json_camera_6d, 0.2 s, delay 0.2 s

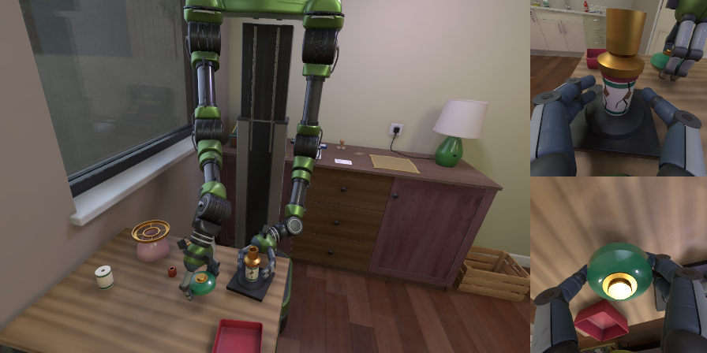R -187 319 760, -4 91 41, 52 -33 79, 64, tips 0 -43 145, 12 38 147, -12 39 147. L -41 296 829, -33 52 -79, -95 -18 27, 64, tips 0 41 145, 12 -40 147, -12 -40 147. Base. Camera 1420, 6 -91 -41
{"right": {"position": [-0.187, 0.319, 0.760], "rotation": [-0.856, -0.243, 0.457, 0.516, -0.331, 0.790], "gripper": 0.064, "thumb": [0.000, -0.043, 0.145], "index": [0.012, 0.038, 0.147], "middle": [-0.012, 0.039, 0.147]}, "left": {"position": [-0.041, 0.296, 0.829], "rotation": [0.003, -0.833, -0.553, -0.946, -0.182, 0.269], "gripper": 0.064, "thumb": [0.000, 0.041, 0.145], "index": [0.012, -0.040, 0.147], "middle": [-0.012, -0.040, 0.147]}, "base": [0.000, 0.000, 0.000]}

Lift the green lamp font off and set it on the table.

{"right": {"position": [-0.187, 0.334, 0.767], "rotation": [-0.856, -0.243, 0.457, 0.515, -0.329, 0.791], "gripper": 0.049, "thumb": [0.000, -0.031, 0.144], "index": [0.012, 0.026, 0.145], "middle": [-0.012, 0.027, 0.146]}, "left": {"position": [-0.041, 0.295, 0.829], "rotation": [0.002, -0.835, -0.551, -0.945, -0.181, 0.271], "gripper": 0.065, "thumb": [0.000, 0.041, 0.145], "index": [0.012, -0.040, 0.147], "middle": [-0.012, -0.040, 0.147]}, "base": [0.000, 0.000, 0.000]}
